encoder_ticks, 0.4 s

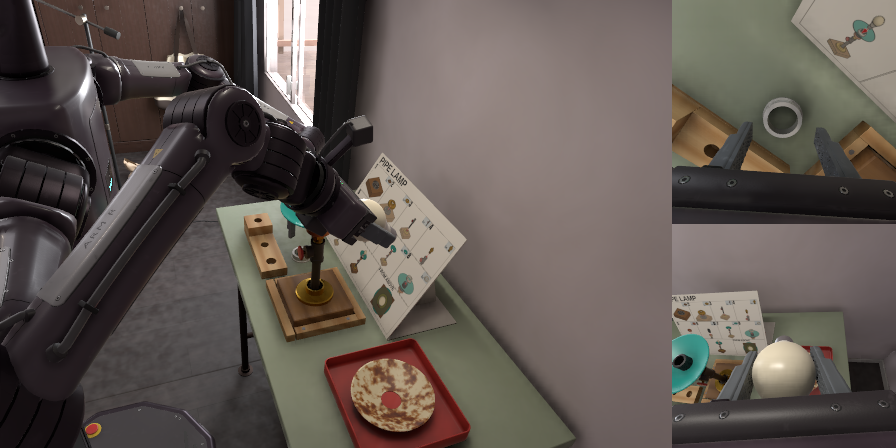R joints 153 91 -117 131 -73 0 -54, 483 -301 476, 74 20 -65, 18 -98 -10, 56. L joints 80 31 -108 67 -65 1 -16, 556 219 63, 0 0 -100, 58 -81 0, 68. Torso joints 777. Base. Camera 225 -786 846, 32 76 -57, 94 -34 7
3786,3087,718,3541,1217,2051,1439,56,2961,2397,820,2812,1304,2057,1861,68,777,0,0,2048

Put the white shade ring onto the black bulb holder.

3785,3086,718,3540,1219,2050,1438,51,2933,2382,813,2783,1330,2052,1850,68,777,0,0,2048
